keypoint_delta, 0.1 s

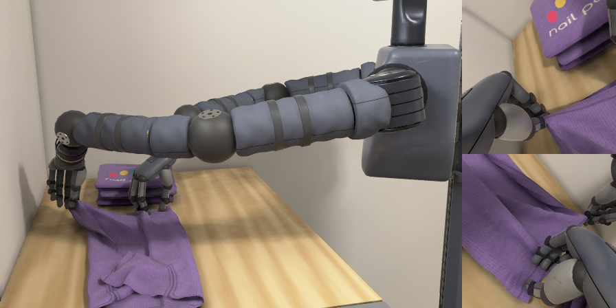R -186 408 1181, 0 100 0, -85 0 -53, 23, tips 15 28 125, 21 66 125, 4 66 125, -13 66 121, -28 68 109. L -366 382 1152, -15 99 -1, 31 4 -95, 0, tips 13 -43 124, 21 -49 125, 4 -47 125, -13 -47 122, -28 -49 109. Base. Camera 1226, 0 23 97, 100 2 0

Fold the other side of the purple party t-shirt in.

R499504500505500503498500498t500500499i500500500m500502501r500500500l500499500 L509492500495498498495498498t503486495i499510496m500504498r500500500l500499500 B500500500
